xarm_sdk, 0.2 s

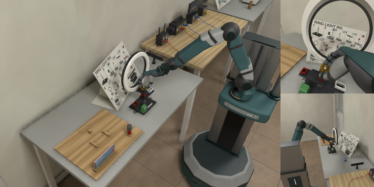R 372 -509 146, 48 -6 -88, -5 -100 4, 28, tips 15 22 125, 21 66 125, 4 65 124. Base. Camera 1395 180 1148, -62 -43 -65, -59 80 3
arm.set_servo_cartesian([371.5, -508.5, 145.9, 177.6, -28.5, -1.9])
arm.set_gripper_position(250)
arm.move_thumb(15.5, 22.1, 124.8)
arm.move_index(21.0, 65.8, 124.7)
arm.move_middle(4.1, 64.9, 124.3)
base.move(0.0, 0.0, 0.0)

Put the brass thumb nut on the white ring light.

arm.set_servo_cartesian([377.7, -509.2, 144.7, 170.3, -25.8, 6.4])
arm.set_gripper_position(317)
arm.move_thumb(15.5, 18.1, 124.8)
arm.move_index(21.0, 71.8, 125.7)
arm.move_middle(4.1, 69.9, 125.3)
base.move(-0.2, 0.0, 0.0)
